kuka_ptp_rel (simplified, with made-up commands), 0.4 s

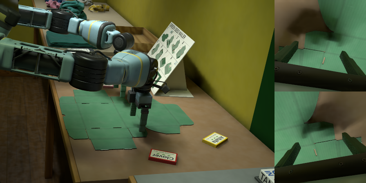R joints 112 22 -95 67 89 -80 46, 618 -141 48, 0 4 -100, 0 -100 -4, 110. L joints 108 23 -86 68 83 -84 45, 619 146 53, 1 -4 -100, -1 -100 4, 110. Torso joints 387. Base. Camera 185 -1386 660, 30 89 -36, 95 -27 12

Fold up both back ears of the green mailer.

R: PTP_REL {A1 -1.92, A2 -1.70, A3 -2.23, A4 -3.39, A5 -0.01, A6 3.42, A7 -1.47}
L: PTP_REL {A1 -2.96, A2 -1.09, A3 -0.78, A4 -2.68, A5 -1.67, A6 3.11, A7 -0.84}
SET_torso({t1 -0.8})
